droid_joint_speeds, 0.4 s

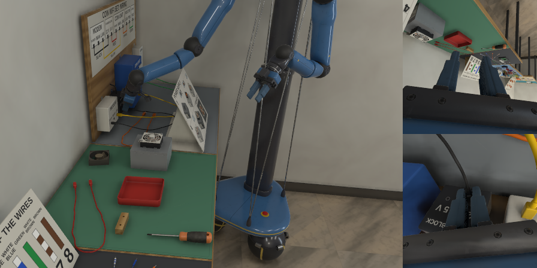R joints 26 27 47 -33 -72 40, 493 -541 82, -15 -50 -85, 79 46 -40, 11. L joints -15 -22 138 0 -71 0, 426 121 298, 68 -18 -71, 26 96 0, 34. Torso joints 838. Base. Camera 1678 659 805, -76 -47 -46, -55 83 6

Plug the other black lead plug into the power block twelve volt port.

[0.05, 0.21, -0.37, 0.02, 0.10, 0.03, 1.00, -0.03, 0.02, -0.01, -0.03, -0.01, 0.03, 0.64, 0.000, -0.001, 0.002, 0.003]
